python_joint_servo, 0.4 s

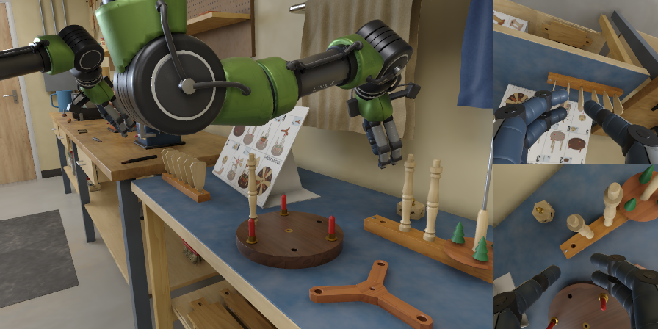R joints 13 6 96 42 -64 107, 618 -274 196, 38 -4 -92, -63 -74 -23, 34, tips 0 -26 145, 12 25 147, -12 25 147. L joints 4 -33 136 -42 -74 -81, 359 309 232, 50 3 -87, -1 100 3, 17, tips 0 18 146, 12 -17 146, -12 -17 146. Torso joints 798. Base. Camera -72 -590 361, 68 69 -24, 71 -70 -3
right.servo_j([0.234, 0.103, 1.682, 0.728, -1.111, 1.861])
right.gripper.move(0.034)
right.move_thumb(0.000, -0.026, 0.145)
right.move_index(0.012, 0.025, 0.147)
right.move_middle(-0.012, 0.025, 0.147)
left.servo_j([0.064, -0.584, 2.374, -0.727, -1.297, -1.420])
left.gripper.move(0.017)
left.move_thumb(0.000, 0.018, 0.146)
left.move_index(0.012, -0.017, 0.146)
left.move_middle(-0.012, -0.017, 0.146)
torso.move(0.798)
base.move(0.000, 0.000, 0.000)

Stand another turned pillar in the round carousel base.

right.servo_j([0.243, 0.354, 1.489, 0.552, -1.285, 2.228])
right.gripper.move(0.035)
right.move_thumb(0.000, -0.027, 0.145)
right.move_index(0.012, 0.026, 0.146)
right.move_middle(-0.012, 0.026, 0.146)
left.servo_j([0.064, -0.585, 2.375, -0.727, -1.297, -1.420])
left.gripper.move(0.018)
left.move_index(0.012, -0.017, 0.147)
left.move_middle(-0.012, -0.017, 0.147)
